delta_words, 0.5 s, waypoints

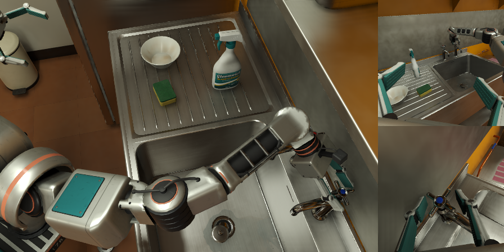R 402 838 309, 62 67 -41, -55 0 -83, 66. L -436 665 705, 96 15 -23, -27 29 -92, 144. Camera 1915, 0 85 53, 100 0 0

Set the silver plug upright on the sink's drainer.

R left 88 up 38 away 21 tipaway 1 ccw 3 tipleft 2 open 3 L right 0
